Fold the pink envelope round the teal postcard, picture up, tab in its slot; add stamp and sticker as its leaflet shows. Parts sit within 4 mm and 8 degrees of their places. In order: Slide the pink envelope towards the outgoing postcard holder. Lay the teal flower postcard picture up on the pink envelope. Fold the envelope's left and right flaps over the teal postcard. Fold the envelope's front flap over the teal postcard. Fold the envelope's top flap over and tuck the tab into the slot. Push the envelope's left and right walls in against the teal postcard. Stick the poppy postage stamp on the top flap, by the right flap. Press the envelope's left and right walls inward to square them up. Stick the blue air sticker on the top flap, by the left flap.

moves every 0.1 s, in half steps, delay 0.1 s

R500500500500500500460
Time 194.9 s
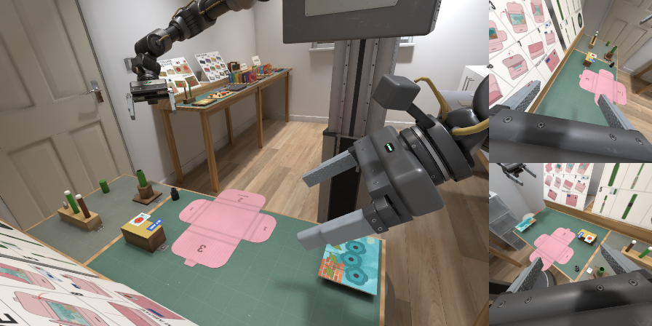C528 R427549434525555420405497468110e447485535 L515551316421557521525498597110e623524327

R505500495504506499500 L504498503501490496500
R515500484510514500500 L511498506504476490500
R526500476514520498500 L516496511506466487500
R531500473516522499500 L522494514507464485500
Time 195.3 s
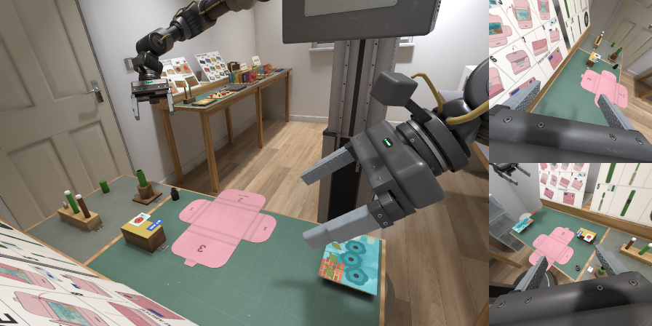C528 R428549432520558421403499474083e448485536 L516551317421560514515496599110e625525328

R538500468516522499500 L525494518507462485500
R543500461516522499500 L527494523505462485500
R551500452517522497500 L530494527507462485500
R558502447517522497500 L535490532507464485500e501482484
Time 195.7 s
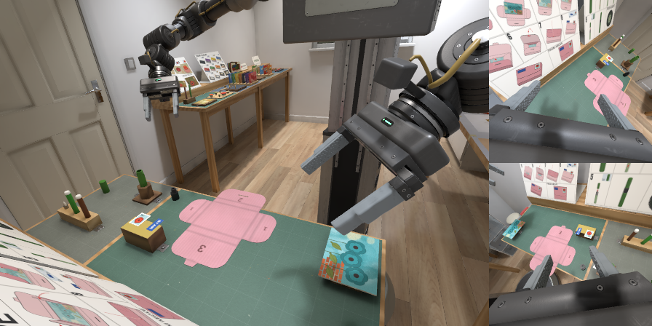C528 R436549425509567426401502489070e447486535 L521550321426568497488491599110e628527330

R564502442514522498500 L540488537507462485500e496458465
R571504437514520498500 L544486540507462485500e482434448
R569504439514520498500 L542488539507464485500e465422443
R560502445514518498500 L537490535504470487500e452398435
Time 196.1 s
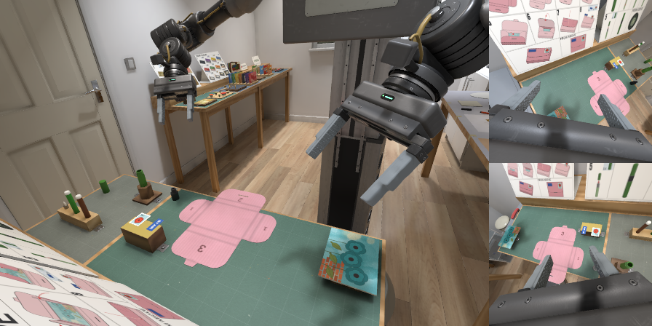C528 R450550413500574433400504504070e444498524 L529547328436575482462489592110e627520324

R553502450514516498500 L531490532504474487500e439364429
R550504454512516498500e474536374 L534492530506474487500e420334432
R550504454512516498500e470514363 L534492530507472485500e394318452
R550506458512516498500e465488356 L536494526507470485500e378322478
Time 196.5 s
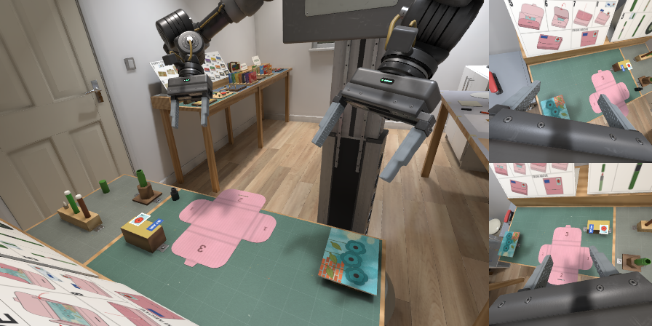C528 R461551403493580440401504517070e440509501 L535546335446580473444490582110e616496311

R543504463512516498500e459450359 L533492520505472485500e380344504
R538506468512516498500e458420363 L532494517505472485500e387372524
R535504471512516498500e467398359 L527494519505472485500e393392535
R535506473516518499500e479386344 L527494519505468483500e396398552
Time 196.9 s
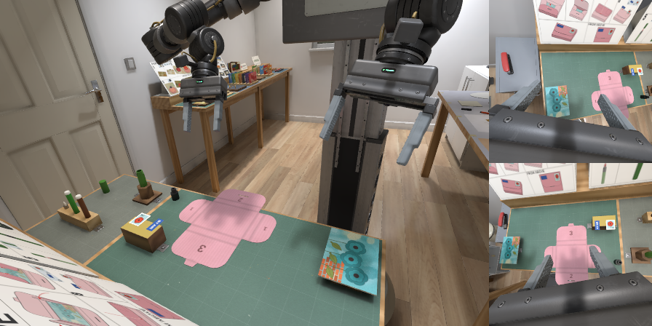C528 R469552396488584447404504527070e433502474 L541544340458585467429492570110e593466310

R533506475519520497500e500386340 L530494517505464483500e399402558
R528506478518522499500e520398353 L528494517505460483500e414408565
R521506485516520499500e527424385 L522496514505466485500e434426556
R511502494510512500500e518458438 L513496508504480490500e468456533
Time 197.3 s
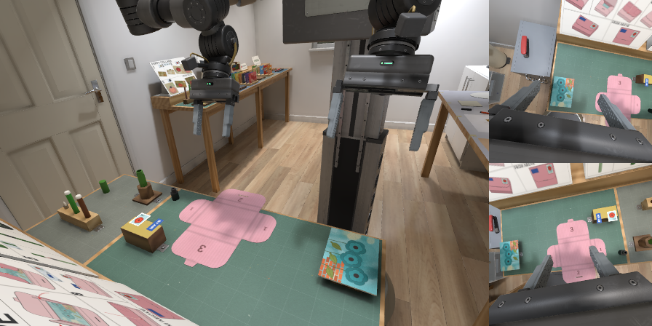C528 R475553391483589459408501540070e432481444 L546543343476589462414498550110e574448320

L505498505e490482512
Le500496500
L500500500500500498500
L500500500
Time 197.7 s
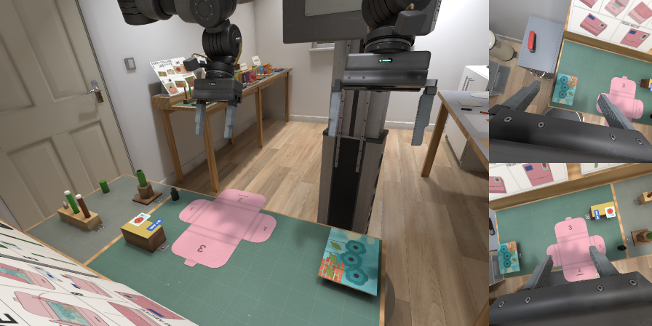C528 R476553390481591462410500544070e435476436 L547543344480590462411499545110e570442324

hold
hold
R500504500 L500504500
R500514500e500514500 L500512500e500514500
R500526500e500526498 L500526500e500526500
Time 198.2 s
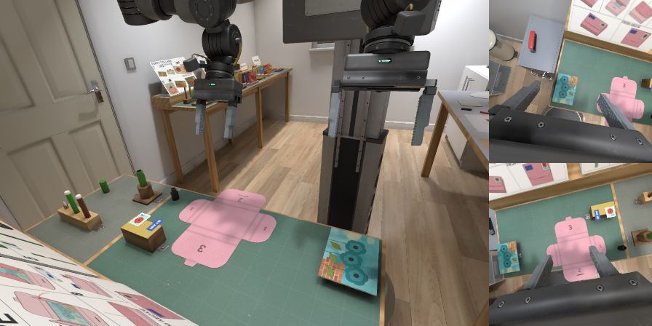C528 R476554390481591462410500544070e435476436 L547543344481591462411500545110e570442324

R500536500e500536498 L500536500e502538500
R500544498e500546500 L500546500e500546500
R500556500e500556502 L500556500e498556500
R500558500e500558502 L500558500e496558499
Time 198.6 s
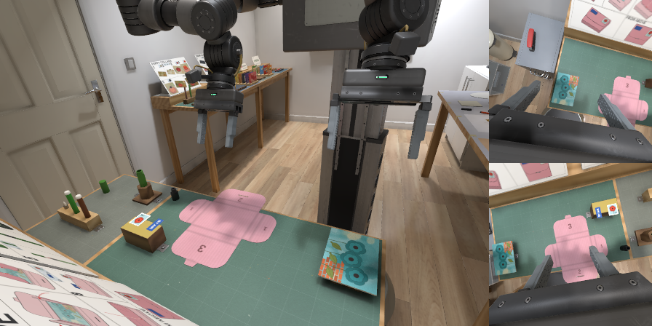C528 R476561390482591462410500544070e435483436 L547550344481591462411500545110e570449324

R500554502e500552502 L500552500e498554500
R500546500e500546500 L500546500e500546500
R500544500e500546500 L500544500e500546500
R502546500e500548500 L500546500e500546500
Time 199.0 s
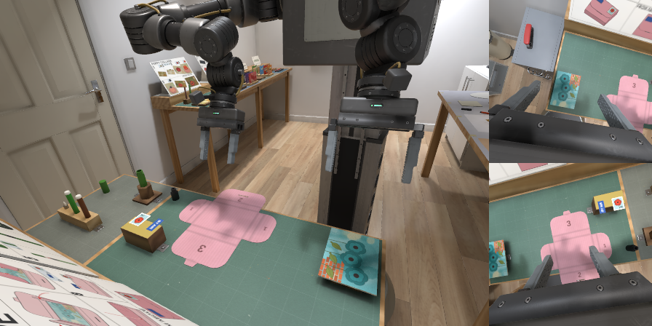C528 R476571390481591462410500544070e435493436 L547561344481591462411500545110e569460324

R502546500e500546500 L500546500e500546500
R500544500e500544500 L500544500e500544500
R500544500e500544500 L500544500e500544500
R500542500e500542500 L500542500e500542500
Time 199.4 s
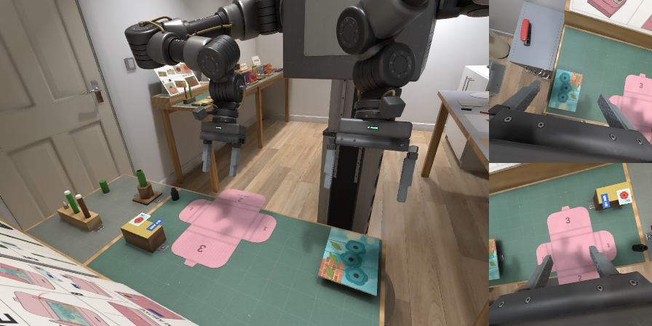C528 R476581390482591462410500544070e435503436 L547570344481591462411500545110e569470324

R500542500e500542500 L502542500e500544500
R500542500e500542500 L502542500e500544500
R500542500e500544500 L500542500e500542500
R500542500e500544500 L500542500e500542500
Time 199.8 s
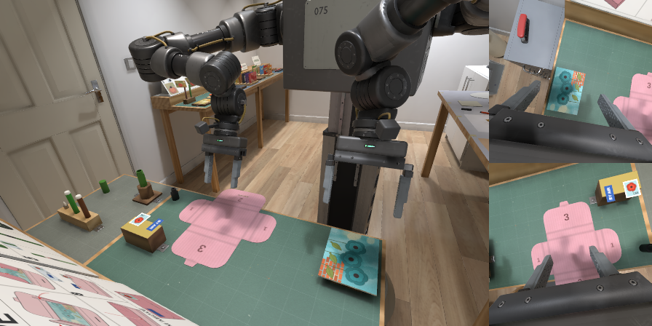C528 R476589390481591462410500544070e435511437 L547579344481591462411500545110e569478324

R500542500e500542500 L500542500e500542500
R500542502e500540500 L500542500e500542500
R500540500e500540498 L500540500e500540500
R502536500e500536498 L500536500e502534500
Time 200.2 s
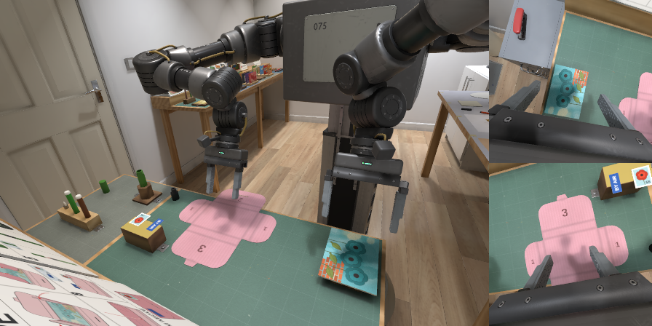C528 R476598390481591462410500544070e435520437 L547587344481591462411500545110e569487324

R502526500e501528496 L500526500e504526501
R500514500 L500514500
hold
hold
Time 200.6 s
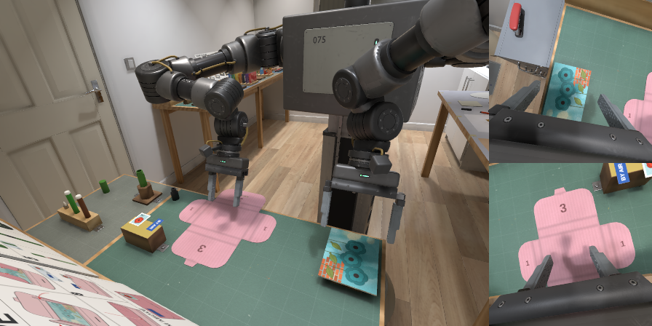C528 R476603390482591462410500544070e435526436 L547593344481591462411500545110e570492324

hold
hold
R500506500 L500504500
R500534502e500512502 L502516500e491504507
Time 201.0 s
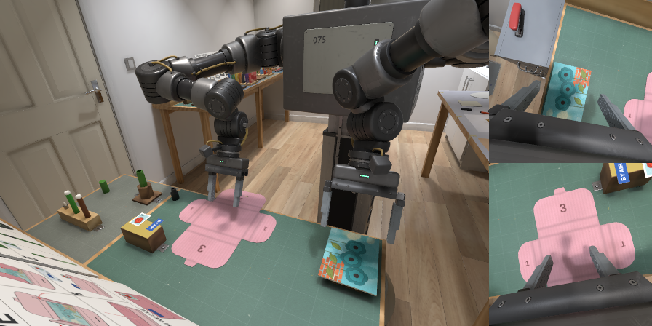C528 R476603390482591462410500544070e435526436 L547593344481591462411500545110e570492324

R502560502e501520504 L502532500e484510513
R500562502e501522504 L500550502e481532507
R500542502e501516506 L498562502e486556500
R500528502e499514508 L502560500500502500500e493560495
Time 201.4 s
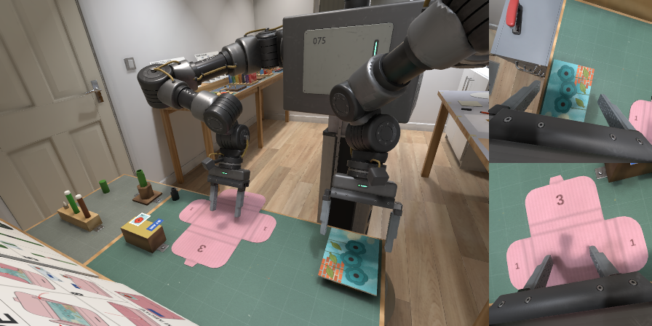C528 R476613390481591462410500544070e435529436 L547600344481591462411500545110e567495326

R502518498 L502548500
R510510491500504500500 L502534500
R519506481500508500500e523490449 L500526502
R537506464500514500500e549470403 L500516500
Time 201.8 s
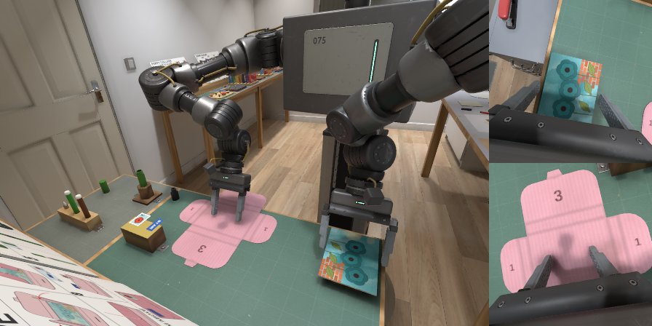C528 R477616390481590462411500545070e435531436 L547609344481591462411500546110e566505325

R552506446500520500500e576456371 L500508498500500500491
R563506438502526498500e602450361
R564506434502526500500e608464376 L501500496
R556506444500524500500e595476406
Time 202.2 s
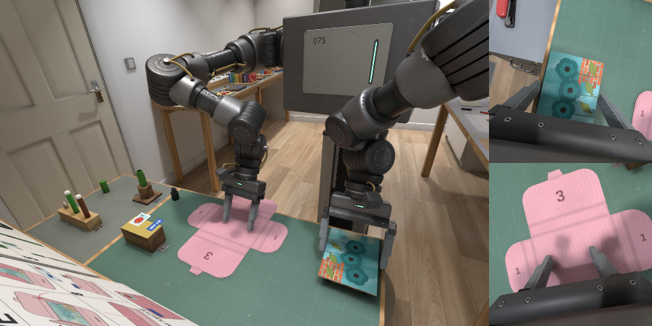C528 R487616380476591465418500557070e449522414 L547610344481590462411500546105e565507325

R541506458500518500500e576478434
R522506477500510500500e543484463
R510506489 L498500500502500500495
hold
